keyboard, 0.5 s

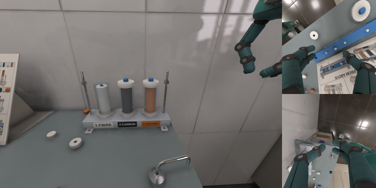R 248 32 213, 1 100 0, 26 0 -97, 16, tips 0 -17 145, 12 16 147, -12 16 147. L -537 173 155, 0 100 0, -85 0 53, 72, tips 0 45 145, 12 -44 146, -12 -44 146. Base. Camera 1075, 0 39 92, 100 0 0

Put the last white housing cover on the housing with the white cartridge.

R> x1 B 14 45 0.0
